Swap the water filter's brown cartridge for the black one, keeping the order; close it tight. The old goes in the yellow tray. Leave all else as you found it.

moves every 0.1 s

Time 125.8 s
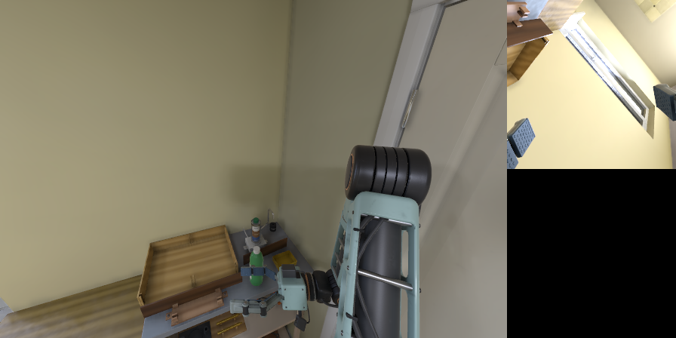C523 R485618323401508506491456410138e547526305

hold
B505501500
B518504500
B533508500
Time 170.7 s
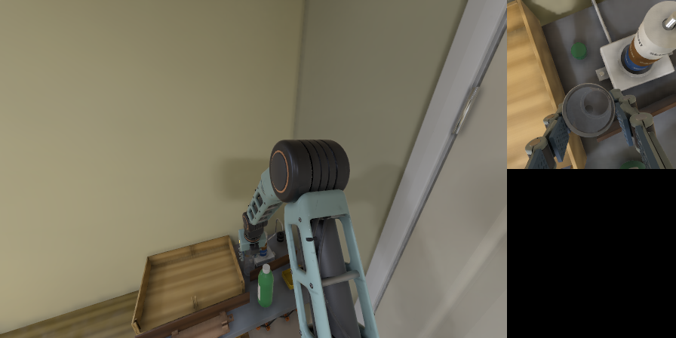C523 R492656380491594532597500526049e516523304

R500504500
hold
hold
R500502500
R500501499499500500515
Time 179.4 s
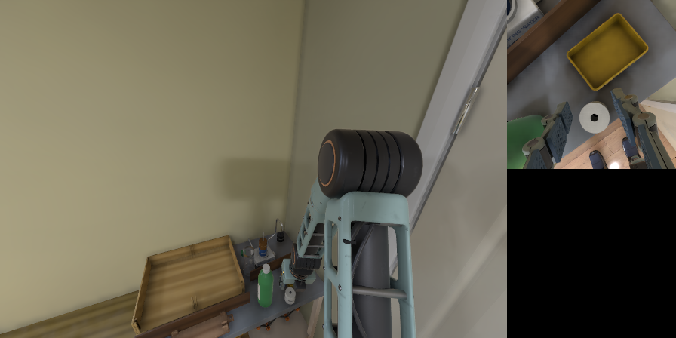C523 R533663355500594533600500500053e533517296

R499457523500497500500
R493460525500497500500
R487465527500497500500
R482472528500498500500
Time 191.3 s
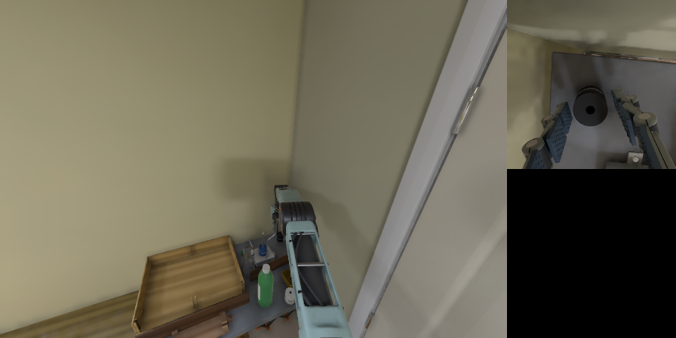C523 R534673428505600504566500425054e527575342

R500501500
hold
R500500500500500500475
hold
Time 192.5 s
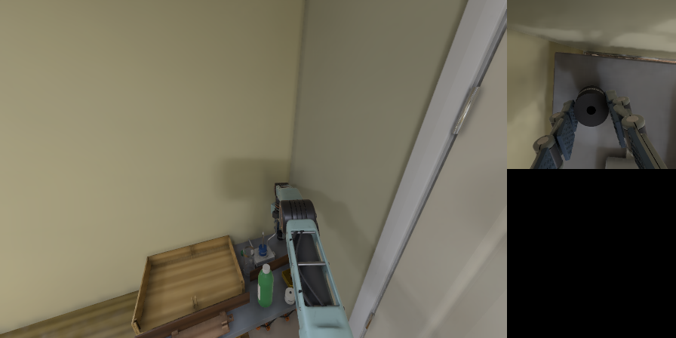C523 R534668428505600504566500425037e527573342

R501464499500497500500
R502456498500492500500
R502452496500486500500
R502449496500483500500
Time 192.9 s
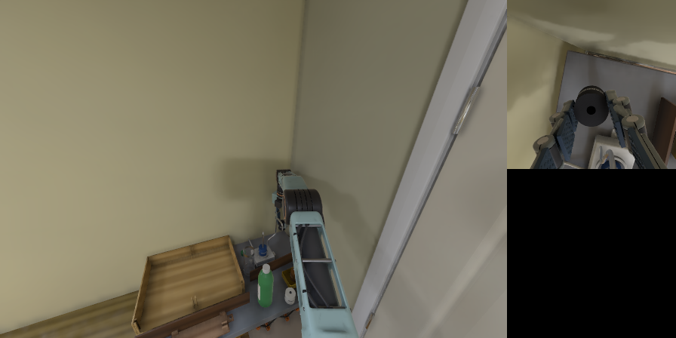C523 R535648427504600506577500436037e528563338

R500449495499483500500
R498450494499483500500
R495451492499483500500
R489454489500484500500
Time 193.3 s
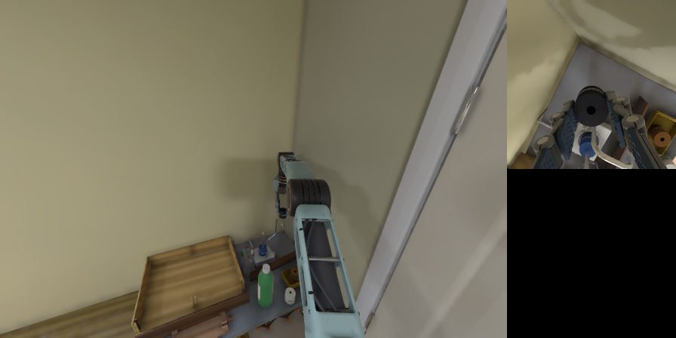C523 R534626424503600506591500458037e529553333

R483460487500484500500
R478471484499486500500
R475481482499487500500
R471492477500486500500
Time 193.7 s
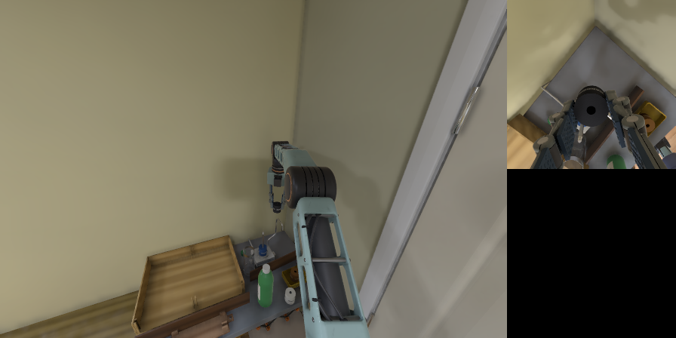C523 R524615417501600507598500478037e526542326

R469501472500486500500
R468511468499485500500
R471519468499484500500
R478524473499485500500
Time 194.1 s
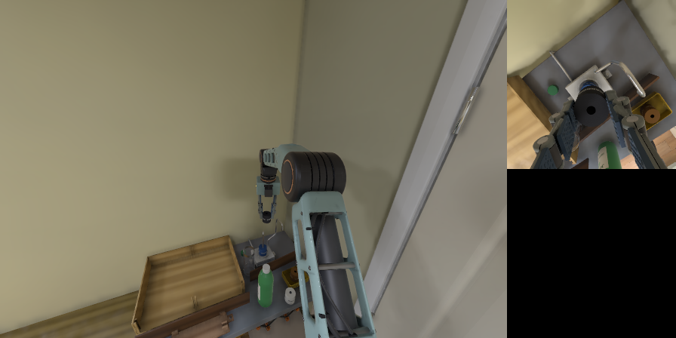C523 R511621404500600507600500502037e523531315

R486525480500488500500
R493521489500492501500
R498516496
R500508500499499500500
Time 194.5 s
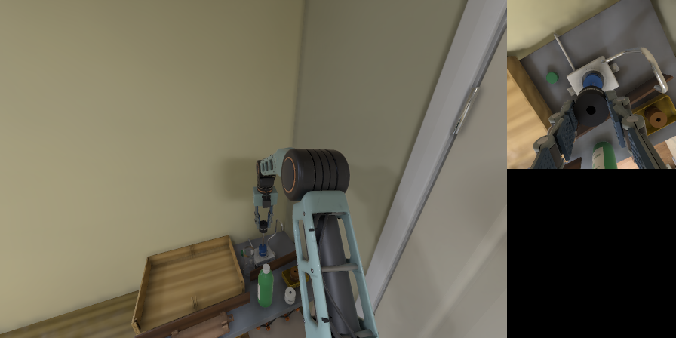C523 R508629399499600507599500512037e523529313

R500503500
hold
hold
R501503500e505500500
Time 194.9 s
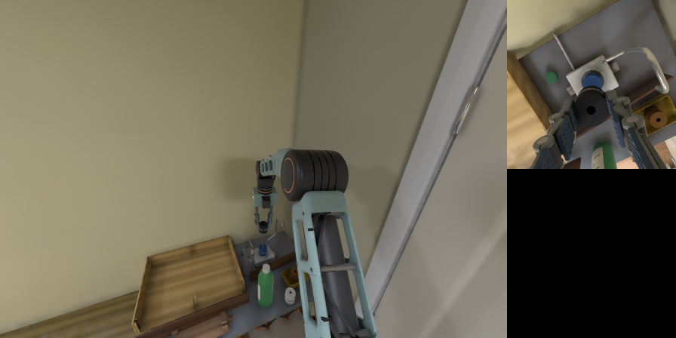C523 R508630399499600506599500513037e522529314

R501506500
R500508500
R499509500
R500511500
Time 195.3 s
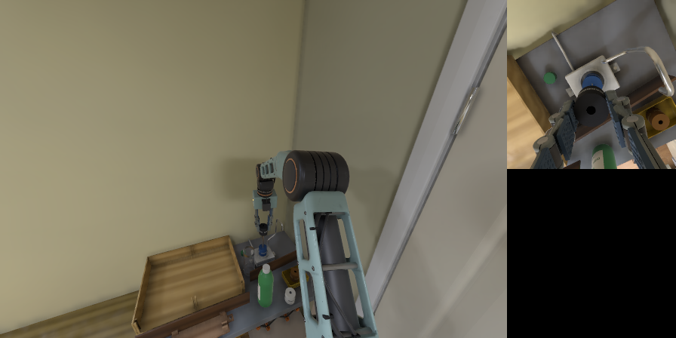C523 R508633399499600506599500512037e524530315

R500514500499500500500
R500515500
R500514500
hold
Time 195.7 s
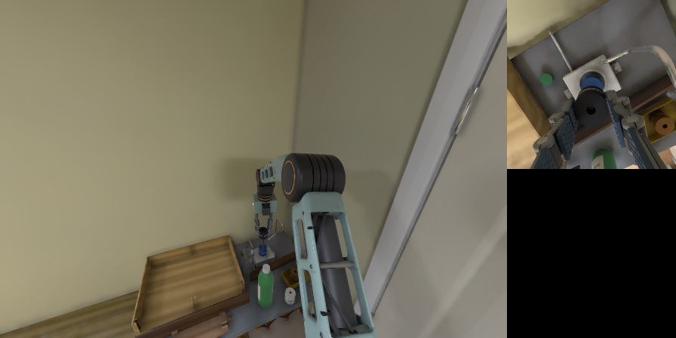C523 R508638399499600505599500512037e523532317

R500503500
hold
hold
R500507500
R500515500501500500500
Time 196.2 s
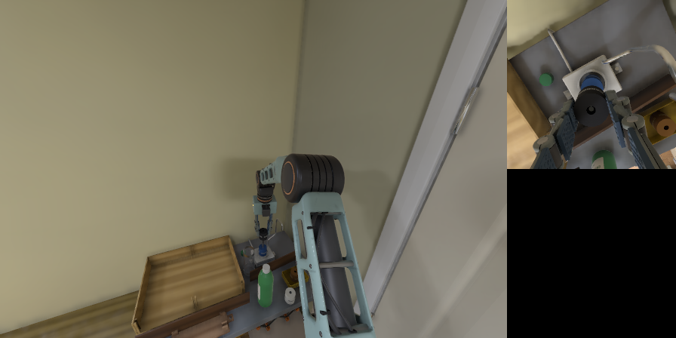C523 R508640399499600506599500512037e523532317

R500524500
R500530500
R500531501
R500528501
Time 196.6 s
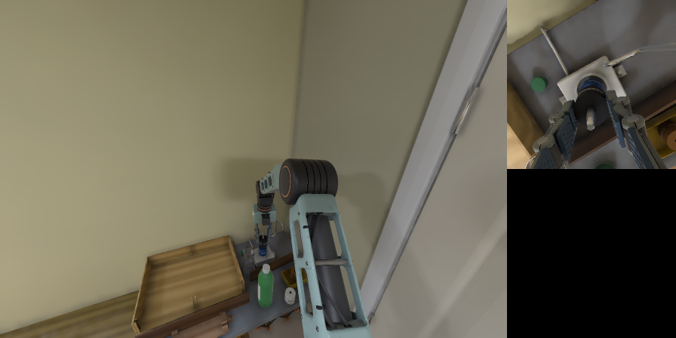C523 R508651399499600506599500512037e523536321

R500521500
R500516499499500500500
R500510500
hold
hold
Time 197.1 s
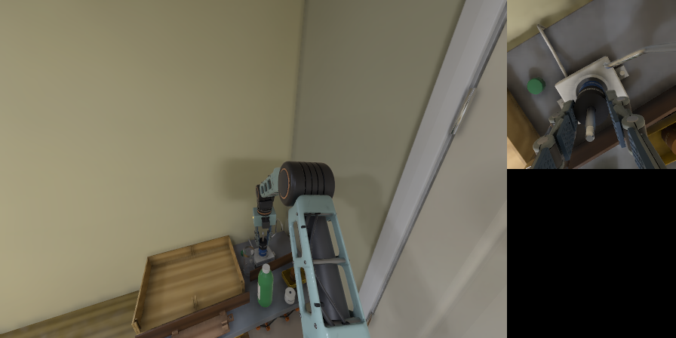C522 R508655400499600506599500512037e523538323

R500514499498500500500
R500518499
hold
R500519499497500499500
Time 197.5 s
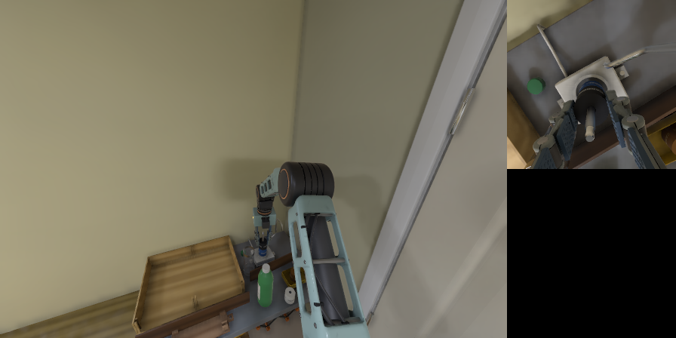C522 R508655401499600506599500512037e523539324

hold
hold
R500510499499500500500
R500503499500500500516
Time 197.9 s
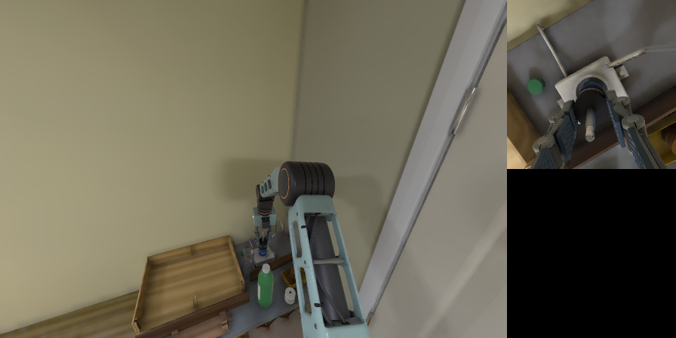C522 R508655400499600506599500512038e523538323

R500501500500500500500
hold
hold
R499498500
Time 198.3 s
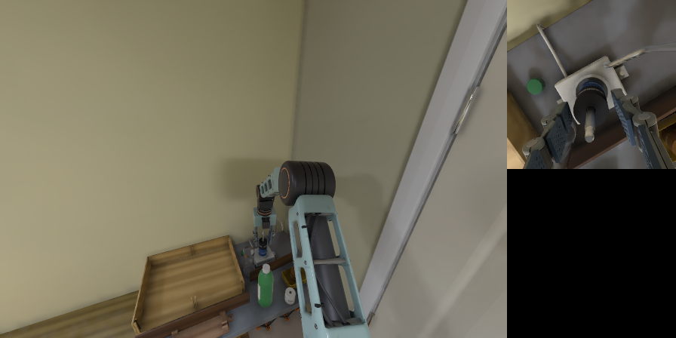C523 R508655399499600506599500512053e523538322

R499493499501500500500
R500486498502501500500
R501482493503502500500
R502483487
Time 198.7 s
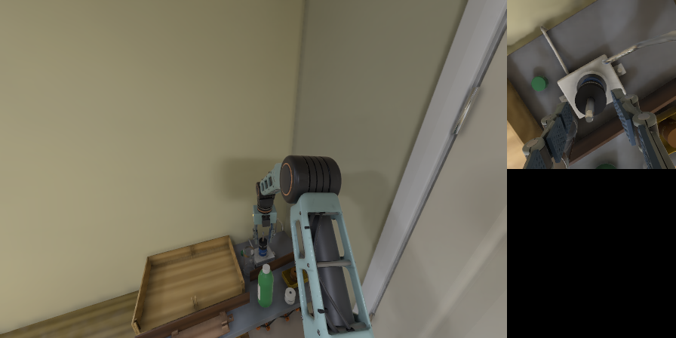C523 R508649397499600510599500511053e523534318

R506487479503501501500
R512493473503502501500
R521500467504503500500
R528506465505503500500
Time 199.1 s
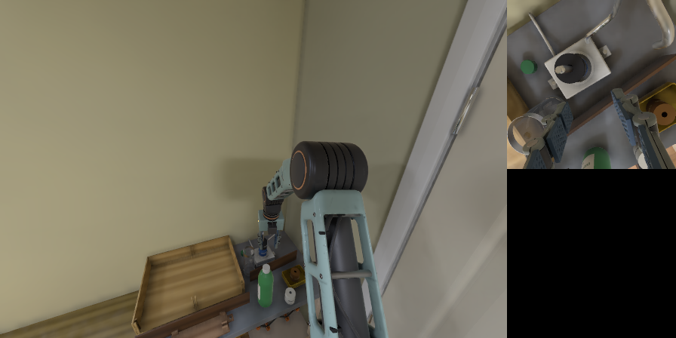C523 R513647387499599514600500508053e525524308

R533510464505503500500
R535511465505503500500
R533513465505503501500
R530515463505503501500
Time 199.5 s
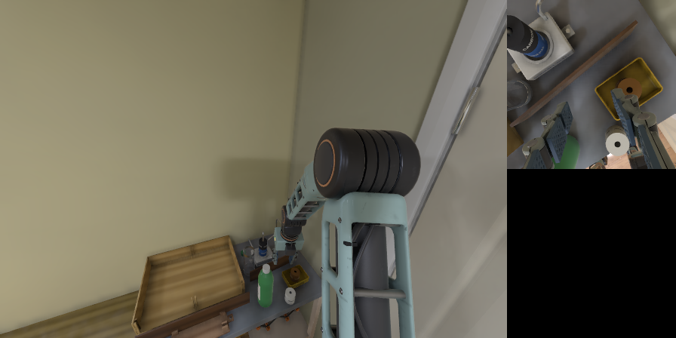C523 R529652369499597524600501503053e531518297

R522516462504503500500
R512517461504502499500
R503518464504502499500
R498518469503502500500
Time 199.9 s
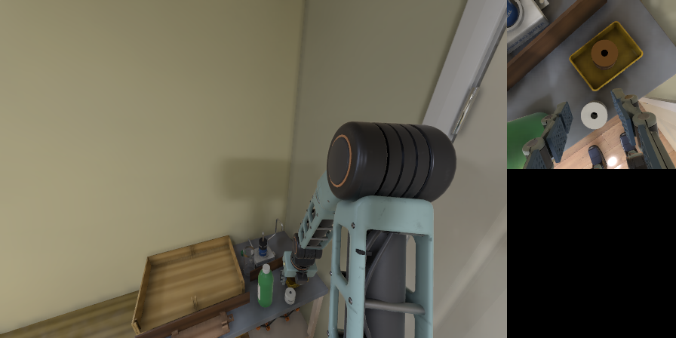C523 R533660353500595531600500500053e533515291

R497516479502502500500
R497513487
R498507494501501500500
hold
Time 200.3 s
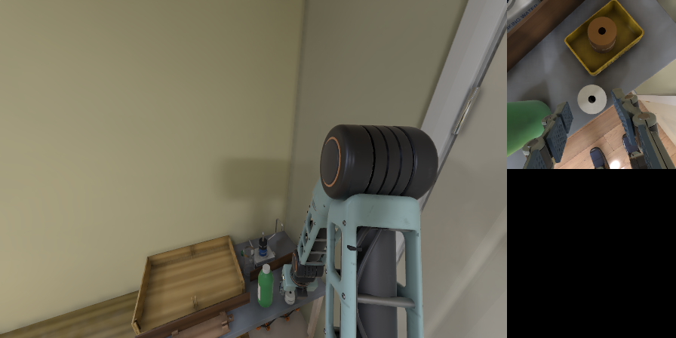C523 R532664348500594533600500498053e531516293

R501500500
hold
R500501500
R500506501
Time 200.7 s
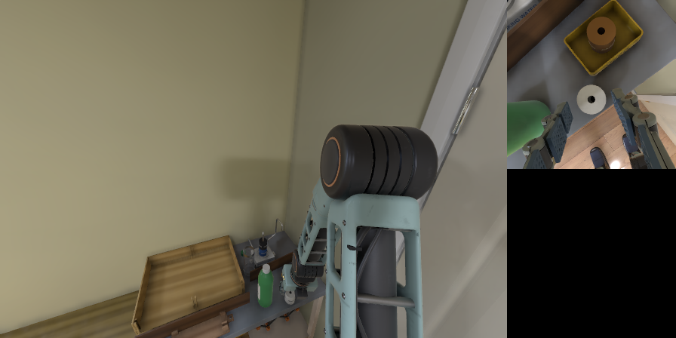C523 R532665348500594533600500498053e531516294

R500511502499500500500
R500516504
R500517505
R500515504
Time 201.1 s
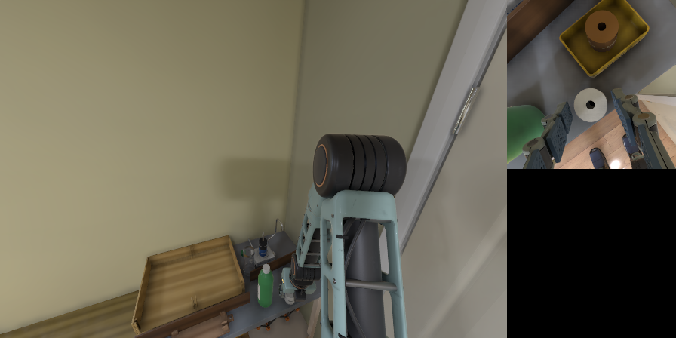C523 R532671350500595532600500498053e532520301

R500512502
R500506501
hold
R500500500
R500500500500500500476
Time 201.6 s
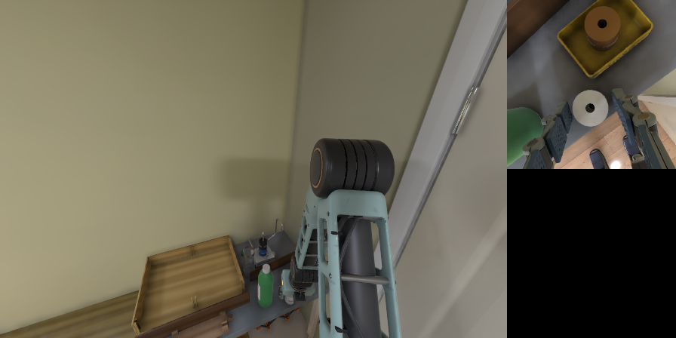C523 R532674350500595532600500498053e532523305

hold
hold
hold
hold
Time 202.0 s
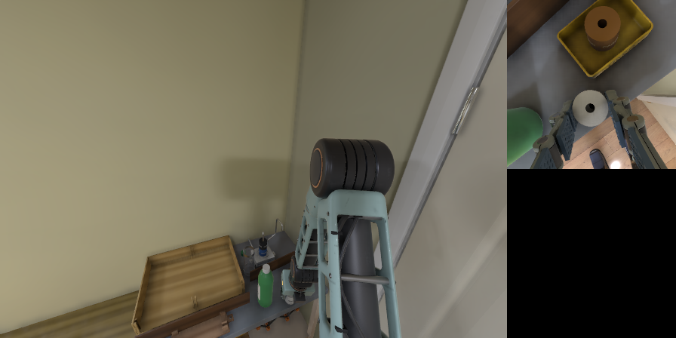C523 R532674350500595532600500498037e532523305

hold
R500496500
R500490500
R500481501
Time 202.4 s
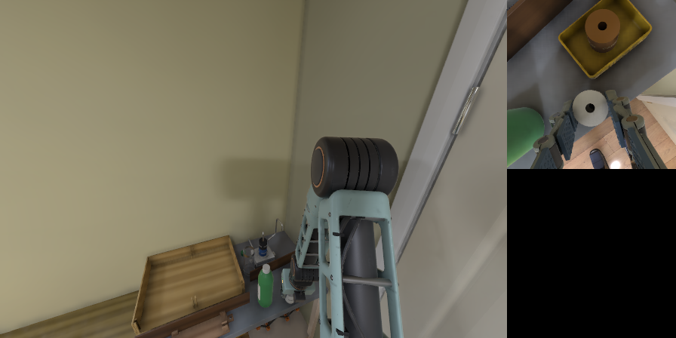C523 R532672350500595532600500498037e532521303

R500472504500499500500
R499464509500498500500
R498458516500498500500
R495457523500497500500
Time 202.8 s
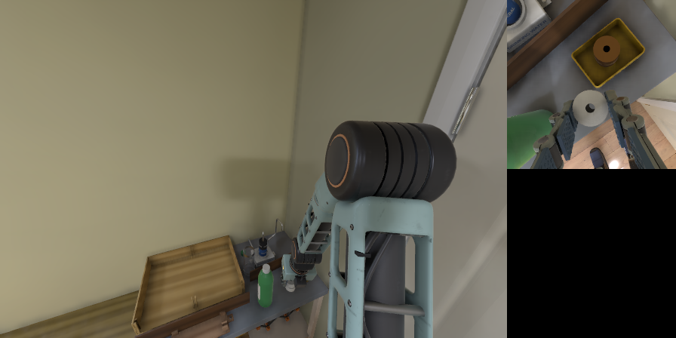C523 R532657354500595532600500500037e531514289

R492459529500497500500
R489464532500497500500
R485468535500497500500
R482471537501497500500
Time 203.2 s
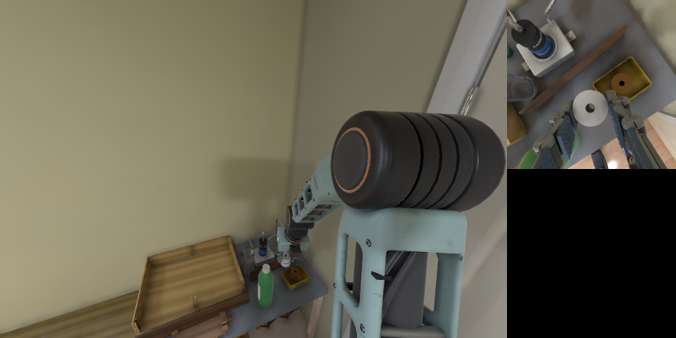C523 R528640368499595532600500505037e530512283

R480474539501497500500
R479477540501497500500
R477480540500497500500
R476485537500497501500
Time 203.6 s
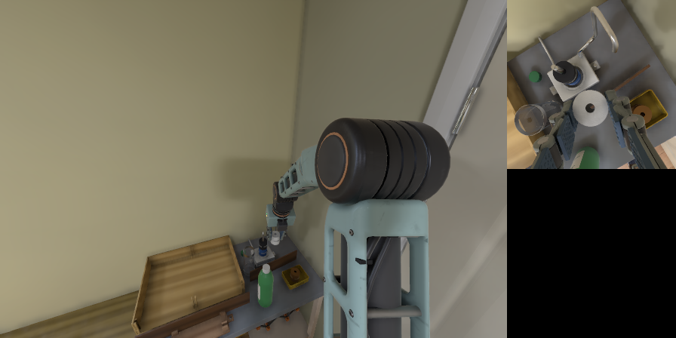C523 R518630385498595532600499509037e528515290

R476489534501497501500
R479495528
R483502520501499500500
R490507512
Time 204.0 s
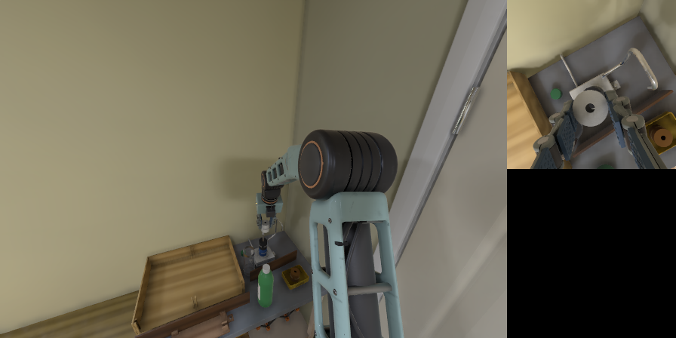C523 R509628397496595532599500512037e526519299

R495509505
R499507501
R500504499
hold
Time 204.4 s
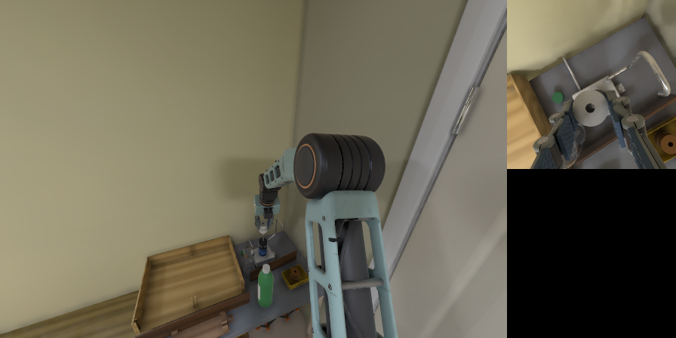C523 R508631398496595532599500512037e525520301

hold
hold
R501503500
R501507500
R500510500
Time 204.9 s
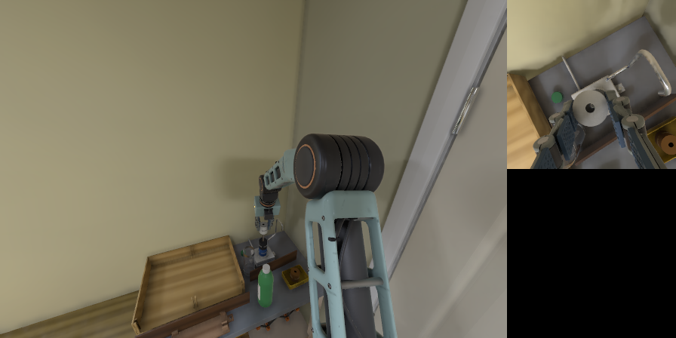C523 R508632398496595532599500512037e525521302

R500511500
R500517499
R500524500
R500528500
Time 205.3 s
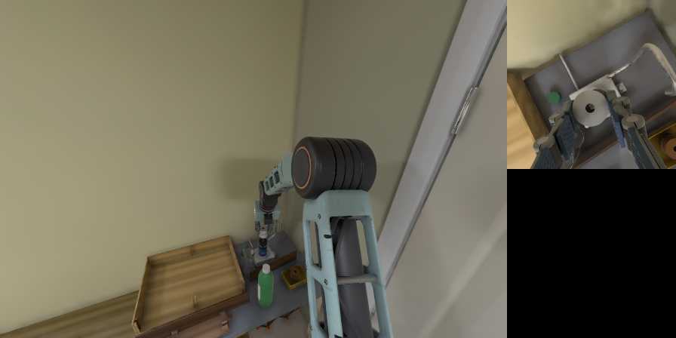C523 R508638399496594533599500512037e525522305

R500528500499500500500
R500523500
R500518499498500499500
R501511499
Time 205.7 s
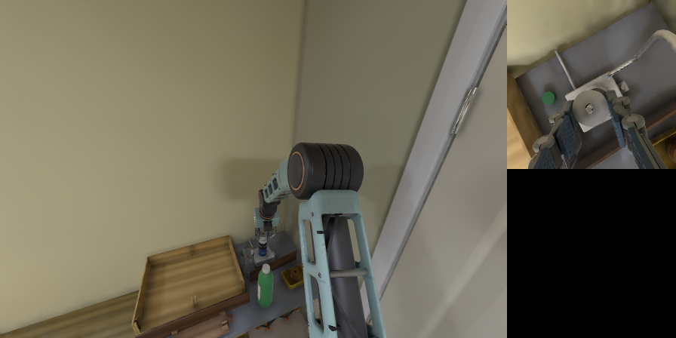C522 R508646399496595532599500512037e524525309

hold
hold
R500507499499500500500
R500503500500500500516
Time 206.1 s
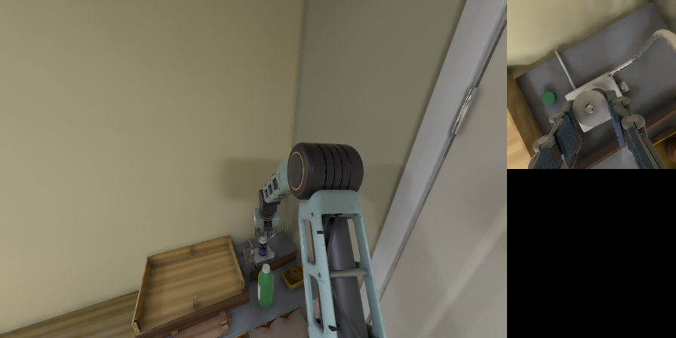C522 R508646399496595532599500512037e524525309

R500502500
R500501500
hold
R500498499
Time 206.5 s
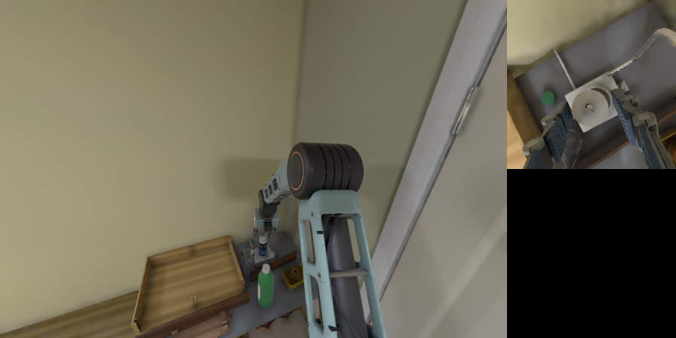C523 R508646398496595532599500512053e524525309

R501495496500499500500
R502492491500498500500
R503488484500497500500
R502487479500497500500
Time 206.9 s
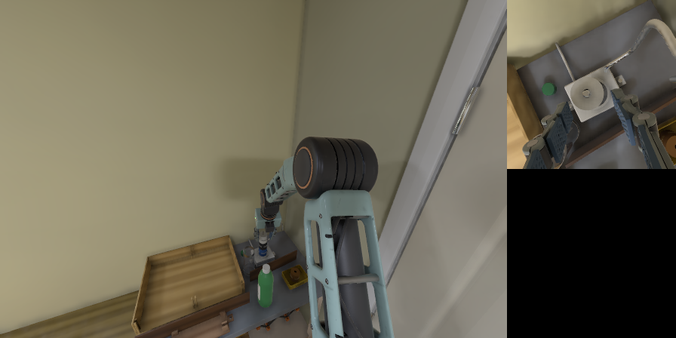C523 R509642393495595532599500516053e526522304

R496488478500497500500
R489491478500497500512
R480494476500496500500
R473498476499495500500
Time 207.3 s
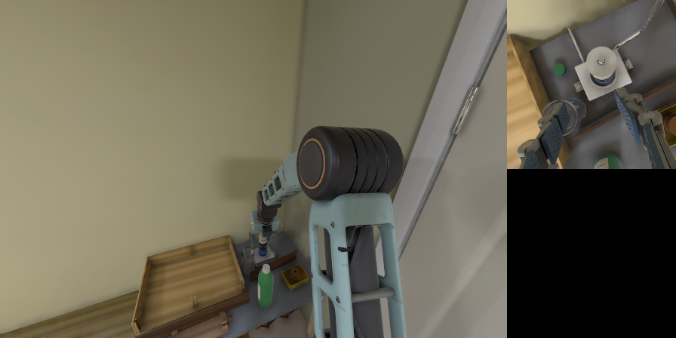C523 R503639383493594532598500521065e525517295

R471503479499495500500
R475508485500496500500
R482510491
R489508497500498500500
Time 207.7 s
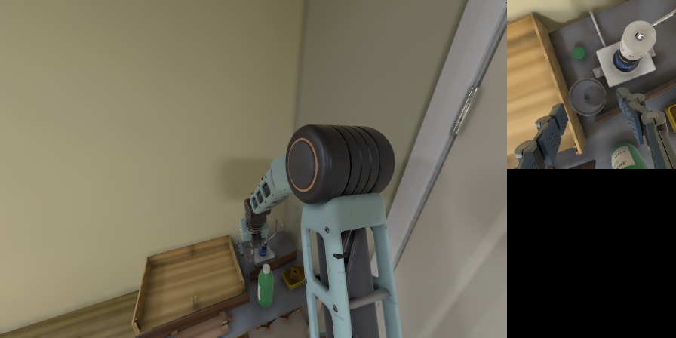C523 R494641377492594532597500525065e521516293

R495505500
hold
hold
hold
R500508502
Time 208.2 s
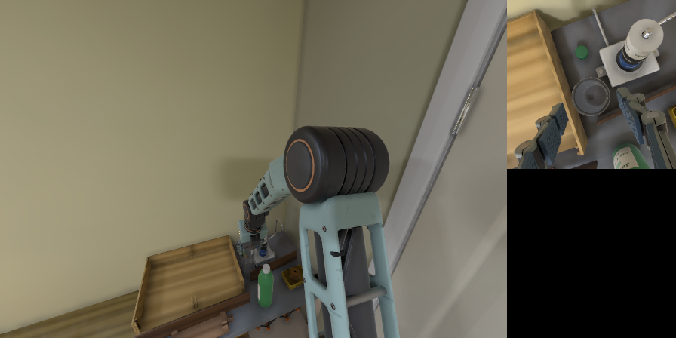C523 R492643377492594532596500527065e520517294

R499517504
R499524505
R499527505
R498523505
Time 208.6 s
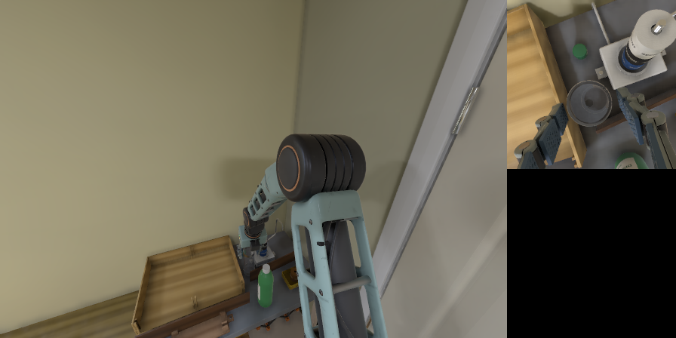C523 R492652379491594532596500527065e518521302

R499516504
R499508502
hold
R500500500
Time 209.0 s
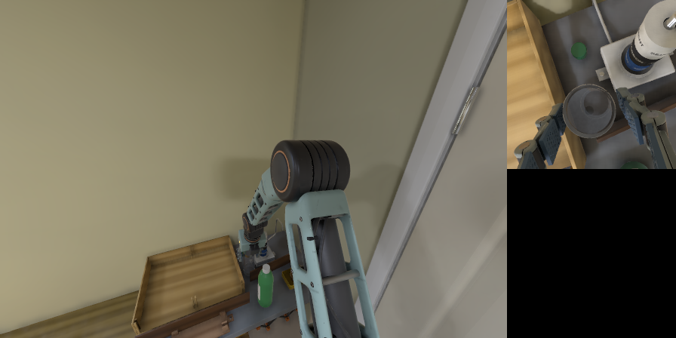C523 R492656380491594532596500526065e517523305

R501500500500500500475
hold
hold
hold
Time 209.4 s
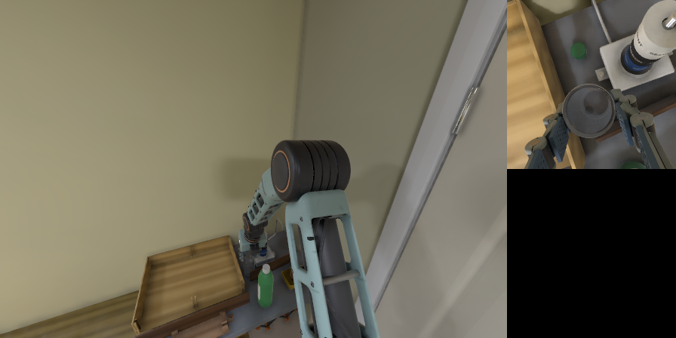C523 R492656380491594532596500526049e517523305

hold
hold
R500499500
R500493500
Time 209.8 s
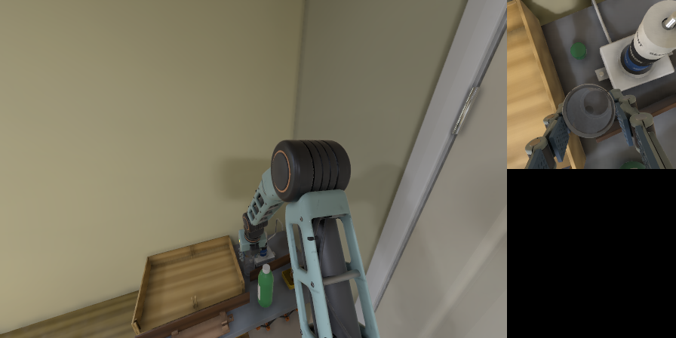C523 R492656380491594532596500526049e517523305

R500486500
R500476501500501500500
R500467504
R502458507499502500500
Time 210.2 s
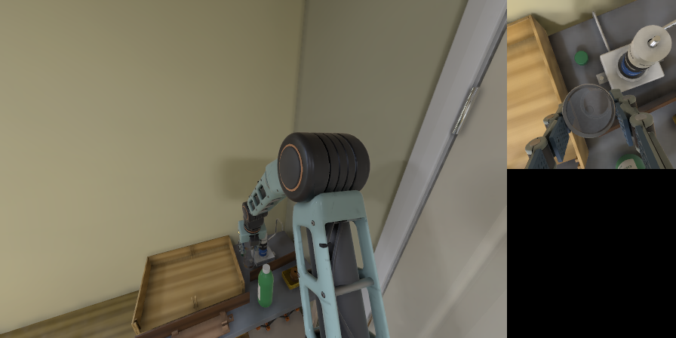C523 R492644381492594532597500525049e519519299

R504454509499503500500
R505452512500503500500
R507452513500503500500
R508453513500503500500
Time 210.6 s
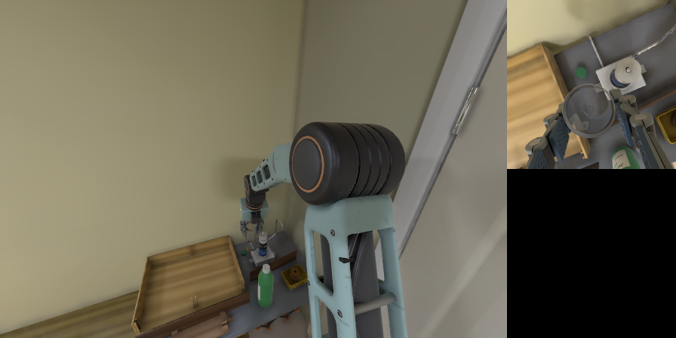C523 R495623387493595531598500521049e522515291

R510454514501503500500
R511456516501503500500
R513457516500503500500
R515465516
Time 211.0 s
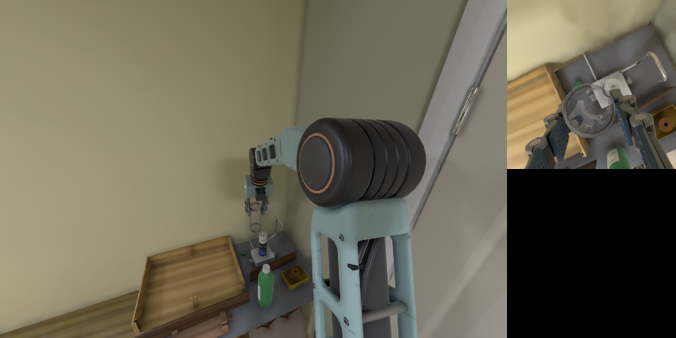C523 R500604393495595532599500517049e523514288

R515474514500502500500
R514486511
R513497509e507502505
R511510506501501500500
